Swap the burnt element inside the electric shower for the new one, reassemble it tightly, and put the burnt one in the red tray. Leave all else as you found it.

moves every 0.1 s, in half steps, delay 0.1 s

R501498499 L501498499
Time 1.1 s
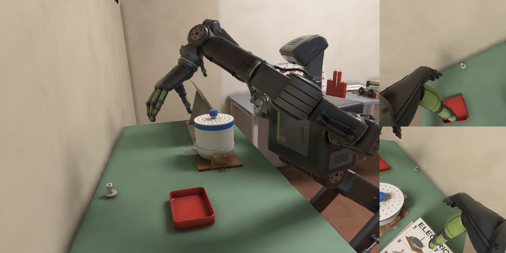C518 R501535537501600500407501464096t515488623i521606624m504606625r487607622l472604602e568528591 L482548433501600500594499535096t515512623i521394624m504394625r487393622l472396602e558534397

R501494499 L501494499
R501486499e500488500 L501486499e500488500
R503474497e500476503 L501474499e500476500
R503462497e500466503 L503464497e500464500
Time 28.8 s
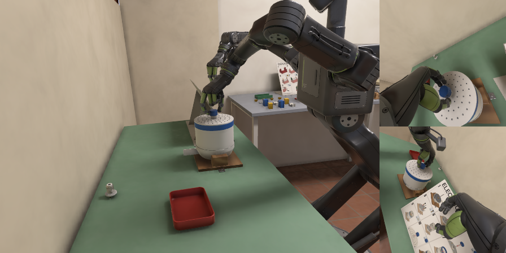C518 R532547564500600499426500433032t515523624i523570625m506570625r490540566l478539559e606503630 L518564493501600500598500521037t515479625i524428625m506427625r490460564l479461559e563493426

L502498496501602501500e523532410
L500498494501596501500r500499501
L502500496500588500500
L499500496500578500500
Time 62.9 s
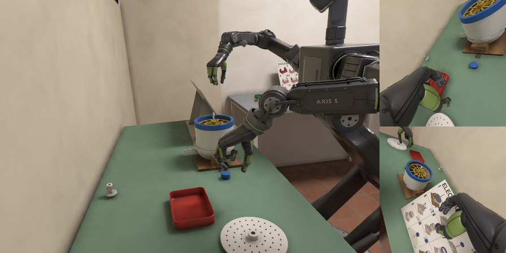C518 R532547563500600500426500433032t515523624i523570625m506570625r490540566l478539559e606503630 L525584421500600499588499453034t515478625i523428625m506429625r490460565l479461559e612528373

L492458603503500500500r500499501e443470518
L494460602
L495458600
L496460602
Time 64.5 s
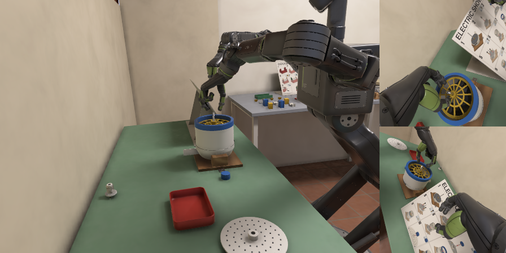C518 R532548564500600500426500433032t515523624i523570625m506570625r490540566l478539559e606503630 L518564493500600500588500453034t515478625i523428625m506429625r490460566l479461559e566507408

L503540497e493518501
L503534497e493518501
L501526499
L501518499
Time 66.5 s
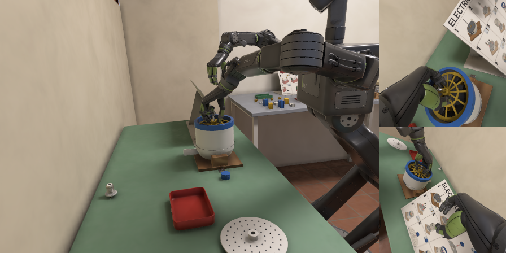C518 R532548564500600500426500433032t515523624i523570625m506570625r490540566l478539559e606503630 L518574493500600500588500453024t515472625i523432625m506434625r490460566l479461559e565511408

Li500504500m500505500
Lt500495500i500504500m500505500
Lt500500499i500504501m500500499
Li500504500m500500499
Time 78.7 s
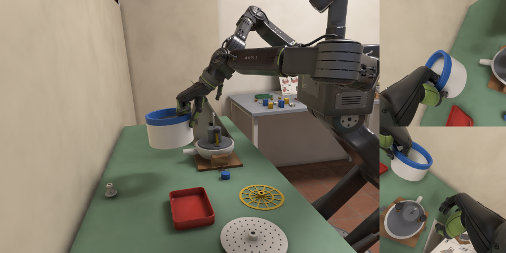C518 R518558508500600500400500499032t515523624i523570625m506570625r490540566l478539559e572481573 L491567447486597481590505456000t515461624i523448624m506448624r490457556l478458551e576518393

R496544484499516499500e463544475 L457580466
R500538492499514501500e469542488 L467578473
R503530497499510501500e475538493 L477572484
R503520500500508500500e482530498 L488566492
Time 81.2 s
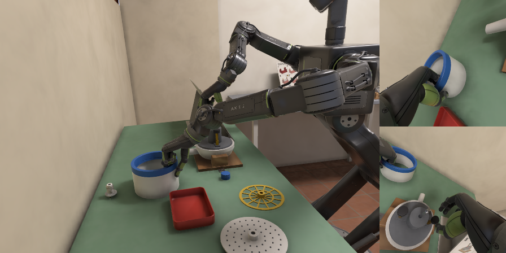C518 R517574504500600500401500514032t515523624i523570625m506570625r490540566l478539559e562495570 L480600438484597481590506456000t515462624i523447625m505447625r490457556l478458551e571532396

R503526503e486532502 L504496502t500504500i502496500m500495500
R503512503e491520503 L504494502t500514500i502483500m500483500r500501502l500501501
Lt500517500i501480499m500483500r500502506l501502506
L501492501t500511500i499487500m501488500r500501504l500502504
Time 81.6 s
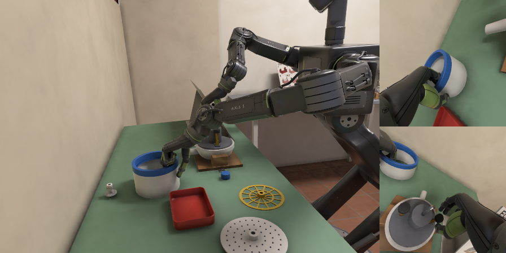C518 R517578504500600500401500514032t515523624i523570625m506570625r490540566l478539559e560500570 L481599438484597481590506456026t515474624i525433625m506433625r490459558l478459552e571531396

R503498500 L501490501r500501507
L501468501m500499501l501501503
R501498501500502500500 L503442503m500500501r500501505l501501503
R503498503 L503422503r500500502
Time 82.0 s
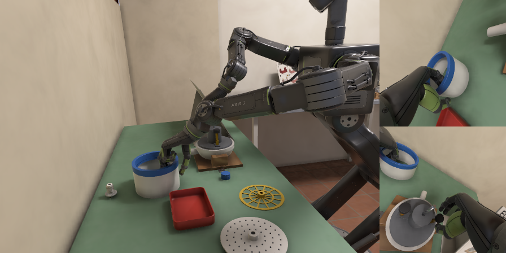C518 R517578504500600500401500514032t515523624i523570625m506570625r490540566l478539559e560500570 L480593438484597481590507456035t515478624i524428625m506428625r490460565l479461557e572529395

L503416503r500500501l500500502e506464497
L503430503e501468501
L503450503
L503472500
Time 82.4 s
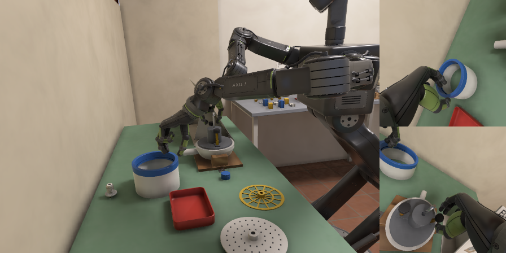C518 R517578504500600500401500515032t515523624i523570625m506570625r490540566l478539559e560500570 L480579439484597481590506456035t515478624i524428625m506429626r490460566l479461559e573523395

Ll500500501
hold
hold
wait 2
L504498507
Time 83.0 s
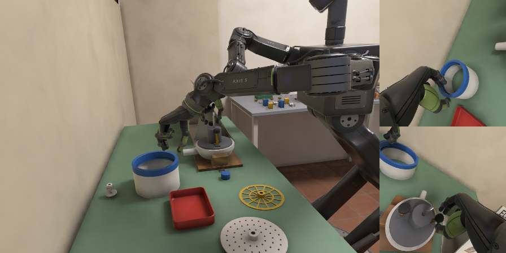C518 R517578504500600500401500515032t515523624i523570625m506570625r490540566l478539559e560500570 L480577438484597481590506456035t515478624i524428625m506429626r490460566l478461560e573522395

hold
L503496506
hold
L501496501
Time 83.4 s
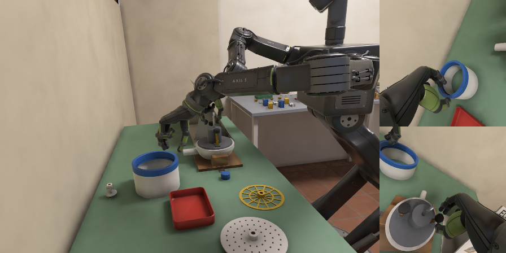C518 R517578504500600500401500515032t515523624i523570625m506570625r490540566l478539559e560500570 L481577439484597481590506456035t515478624i524428625m506429626r490460566l478461560e573522395

Rt500501500i500498500m500498500
R501500501500532500500t500504500i500496500m500495500
R501502501499574499500i500496500e491508432
R503502500500586500500i500496500m500495500
R503502500500574500500t500503500i500496500m500495500e487532442
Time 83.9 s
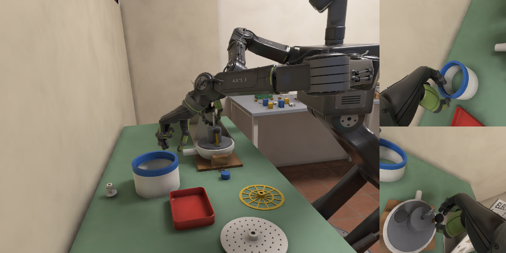C518 R517579504500600500412501548024t515527624i523566625m506565625r490540566l478539559e559501559 L480577439484597481590506456035t515478624i524428625m506429626r490460566l478461560e573522395

R503502503500556500500i500496500m500495500e481552468
R504502504500544500500t500503500i500495500m501500500e482558481
R503502503500532500500t500498500i500498500e488546484
R503500503500520500500t501506499i500498499m500496498r500500499e492532488
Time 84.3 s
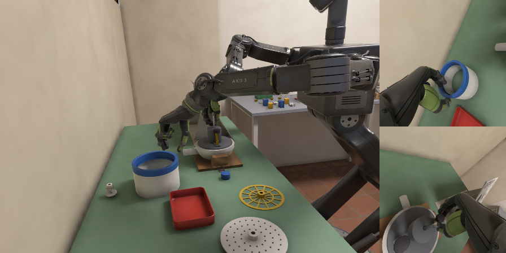C518 R517579504500600500438500579020t514527624i524563626m507563626r490540566l478539559e556511555 L480578439484597481590506456035t515478624i524428625m506429626r490460566l478461560e573522395

R504500502500498500500t503514496i499495498m499492497r500500497l501500498e494524505
R501500501500472500500t504522494i498491497m499489496e496510523
R501500501500440500500i498490497r500500497l501501497
R500498503500412500500t502520494r500500497e503498574
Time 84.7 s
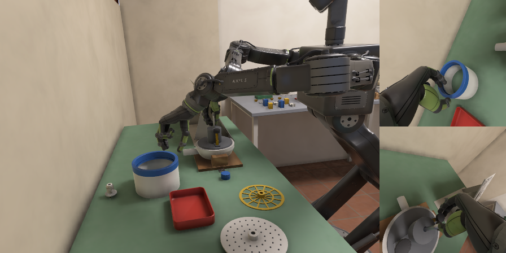C518 R517579504501600500431500572017t515530624i523563625m506561625r490540564l479540558e555513560 L481577439484597481590506456035t515478624i524428625m506429626r490460566l478461560e573522395

R500498503499396501500i499489496r500500497l500500498
R501498501500394503500r500500497l500500498
R501498501501394501500e519502591
R501498501500394500500i498490497r500501497l500501498
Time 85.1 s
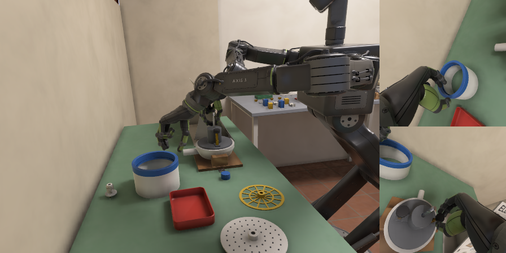C518 R517579504500600501400500504017t516530624i524562625m506561625r490540560l479540555e558513580 L480577439484597481590506456035t515478624i524428625m506429626r490460566l478461560e573522395

R503498503499402501500e520514569
R503498503499412501500
R503498503499420501500t500519493i498489496r500501498l500501498
R503498503497426500500
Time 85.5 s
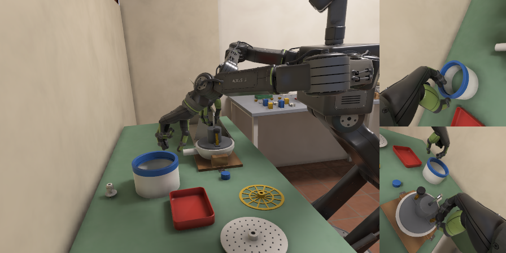C518 R517579504500600501422500438017t516530624i523563625m506561625r490541558l478541553e561517592 L480577439484597481590506456035t515478624i524428625m506429626r490460566l478461560e573522395

R501498501499430499500
R501498501500436500500t499518494r499501499l500500499
R504498502499458501500
hold
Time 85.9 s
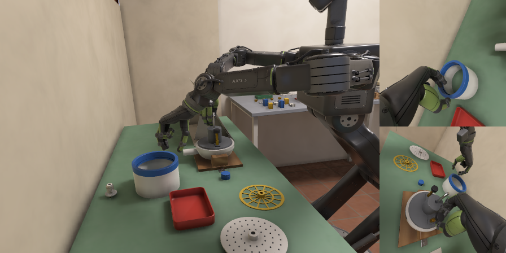C518 R517579504500600500460500408017t517530624i523563625m506561625r490542556l478542551e561523594 L480577439484597481590506456035t515478624i524428625m506429626r490460566l478461560e573522395

R504498502500496500500
hold
hold
R504498502501502499500t498514496i500492498m500493497r500501500
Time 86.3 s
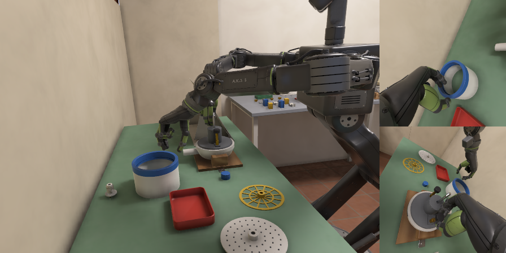C518 R517579504500600499463499407017t517530624i523563625m506561625r490542556l478542551e561524594 L480577439484597481590506456035t515478624i524428625m506429626r490460566l478461560e573522395

R506498500501508499500t499505499i500497499m500498499
R506496500500524500500t500499500i500501500m500501500r500499500
R506492500500542500500t500497500i500504500m500503500r500499500
R506492500500556500500t501495500i499506500m500505500e501484499
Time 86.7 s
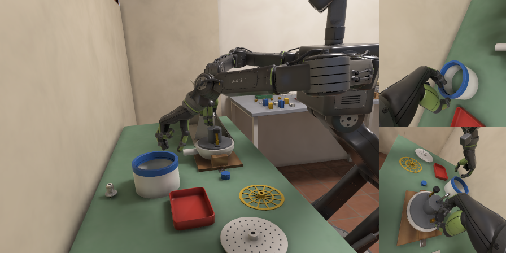C518 R517579504500600500452500412020t516528624i523563625m506563626r490542556l478542551e561520594 L480577439484597481590506456035t515478624i524428625m506429626r490460566l478461560e573522395

R504494502500566500500t500494500i500508500m500508499r500499504l501498504e496514496
R503498503500574500500t499497500i501504500m500508499l500499503e488540484
R500498503500586500500m500504500r500499507l501498506
R500498503500596500500l500500503
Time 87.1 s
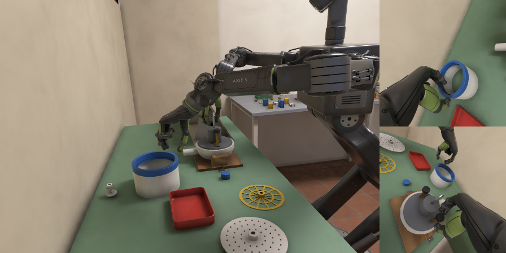C518 R518578504500600500415500448033t516523624i523571625m506571625r490541560l478540554e559524590 L481577439484597481590506456035t515478624i524428625m506429626r490460566l478461560e573522395

R500496500500600500500m500499500r500500504l500500503
R501496501500588500500m500499500r500500502l500500502
R501498501501550501500r500500502
R503498503503516500500r500500502
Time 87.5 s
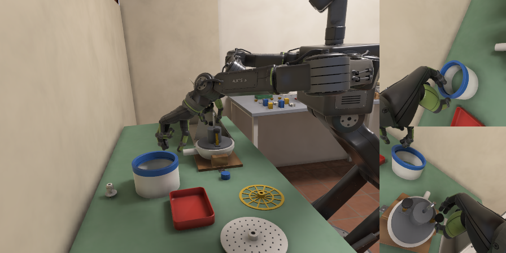C518 R517578504500600499401500512032t515523624i524570625m506571625r490540564l478540558e556524578 L480578439484597481590506456035t515478624i524428625m506429626r490460566l478461560e573522395

Rl501500501
hold
R503500500500512500500t500504500i500497500m500495500l501499501
R503502500500552500500
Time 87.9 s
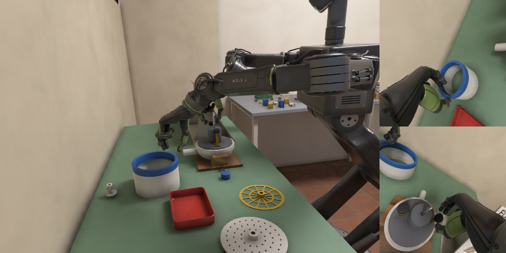C518 R517578505500600500401500516032t515524624i524570625m506571625r490540566l479540559e555524576 L480577439484597481590506456035t515478624i524428625m506429626r490460566l478461560e573522395

R503502500499584499500i500497500m500495500e487506422
R503502500500582500500t500503500i500497500m500495500e492492420
R501502501500568500500t500503500i500497500m500495500e498478436
R503500503500552500500t500503500i500496500m500495500
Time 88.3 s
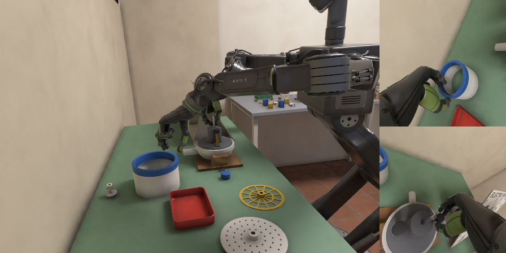C518 R517579504500600500423500564023t515528624i524566625m506564625r490540566l479539560e554522562 L480577439484597481590506456035t515478624i524428625m506429626r490460566l478461560e573522395

R503498503500538500500t500498500m500501500
R503500503500526500500i500496500
Rt501505499i500499500m500497499
R501498501500484500500t502515497i499497499m500492498r500500497l500501498
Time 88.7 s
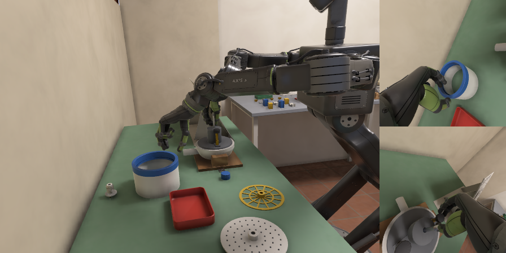C518 R517579504500600500443500582022t514526624i524563625m506564625r490540566l479539560e554523557 L480577439484597481590506456035t515478624i524428625m506429626r490460566l478461560e573522395

R501498501500454500500t502517496i499496498m500491497l501500497e502482531
R500498503500424500500t502513496m500494497r500500497
R500498503500404500500t501515496i499494498m500493497r500500497l501500497
R500496503499396501500t501516495m500492497r500500497e514492591
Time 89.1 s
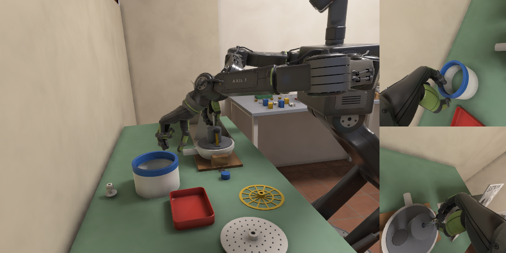C518 R517579504501600500414501551018t515529624i524563625m506561625r490540563l479539557e555520569 L481577439484597481590506456035t515478624i524428625m506429626r490460566l478461560e573522395

R501496501499394501500t501518495i499492498r500500497l500500498
R501496501500394503500t501520493m499491496r500500497l500500498e522504586
R503496500499396501500l500500498
R503496500499406501500i498491497r500501497l500501498
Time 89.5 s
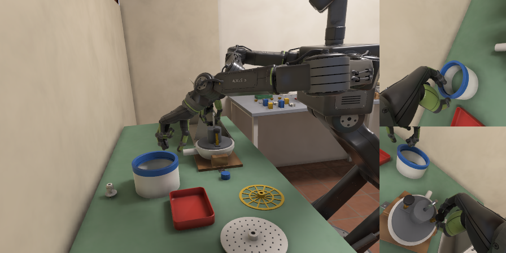C518 R517579504500600501403500474017t516530624i524563625m506561625r490540560l479539554e559520588 L480577439484597481590506456035t515478624i524428625m506429626r490460566l478461560e573522395

R503496500499412501500t501519494m500490496
R503496500499418501500
R503496500500422500500r500501499l500501499
R503496500500428500500
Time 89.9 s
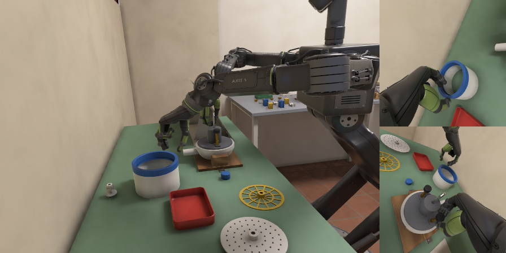C518 R517579504500600500439500421017t516530624i523564625m506561625r490541557l479540552e561525594 L480578439484597481590506456035t515478624i524428625m506429626r490460566l478461560e573522395

R506496500499452501500
Rt499519494i500491498r499501499l500501499
hold
hold
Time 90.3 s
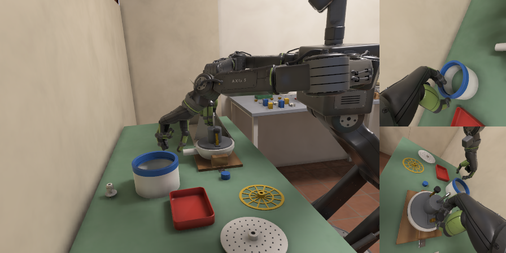C518 R517579504500600499463499407017t517530624i523563625m506560625r490542557l478541551e561528594 L480578439484597481590506456035t515478624i524428625m506429626r490460566l478461560e573522395

Rt498511497i500495499m500495498
R507498499501506499500t500501500i499500500m500499500e499488496
R507494499501524499500t500498500i500502500m500502500r501500500
R506492500500542500500t500496500i500505500m500504500
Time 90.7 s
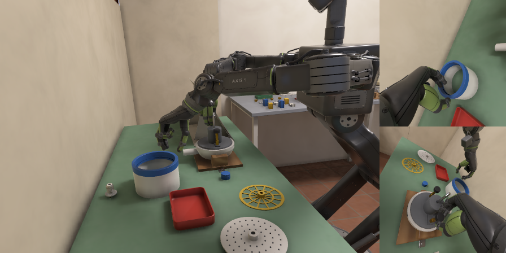C518 R517579504500600500459500409019t516529625i523563625m506561626r490542556l478542551e561525594 L480578439484597481590506456035t515478624i524428625m506429626r490460566l478461560e573522395

R506492500500558500500t500494500i500508500m500509499r500500502l500499502e500484497
R504496502501570499500i500508500m500509499r500499504l500499503e495512491
R501498504503578500500t499498500i501503500l501498506e488520478
R498500504501588501500m501502500r500499506l500499504
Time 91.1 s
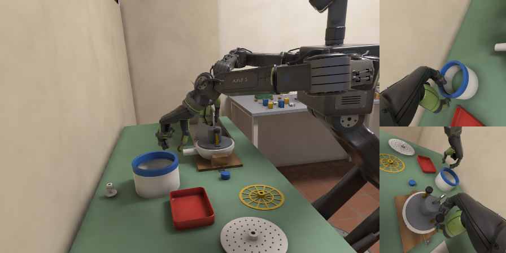C518 R518578504501600500423501436033t516523625i523571625m506571625r490541559l478541553e560525592 L481577439484597481590506456035t515478624i524428625m506429626r490460566l478461560e573522395

R500498503500596500500m501499500l500500503
R501496501500600500500r500499505l500500502
R501496501501586501500m500499500r500500502
R501498501503546503500r500500502
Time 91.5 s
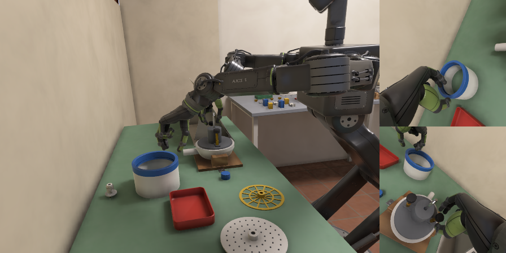C518 R517578504501600499400501502032t516523624i524570625m507571625r490540565l478540557e556525579 L480577439484597481590506456035t515478624i524428625m506429626r490460566l478461560e573522395

R501498504503514500500l501500501
hold
Rl500500501
Rl500499501
